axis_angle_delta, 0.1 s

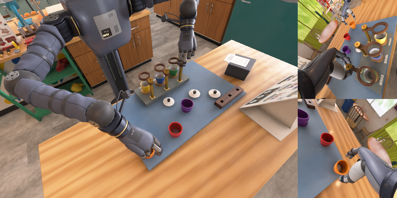R 684 -209 93, 0 0 -100, 86 50 0, 71, tips 15 4 124, 24 90 126, 6 90 125, -10 41 66, -21 39 60. L 489 172 166, -1 1 -100, -72 70 1, 17, tips 16 -29 124, 24 -60 125, 6 -63 125, -10 -42 56, -22 -41 51. Base. Camera 860 -269 589, -54 32 -78, 61 78 -10

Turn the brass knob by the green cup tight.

right position: 0.0 0.0 0.0; gripper: 7.1; thumb: 0.0 0.0 0.0; index: 0.0 0.0 0.0; middle: 0.0 0.0 0.0; ring: 0.0 0.0 0.0; little: 0.0 0.0 0.0
left position: 0.1 0.0 0.1; rotation: -0.03 0.01 -1.00 20.0; gripper: 0.2; thumb: -0.1 -1.4 -0.4; index: -0.1 0.6 -0.2; middle: 0.0 0.7 -0.3; ring: 0.0 -0.2 -0.1; little: 0.1 0.1 0.0
base: 0.0 0.0 0.0
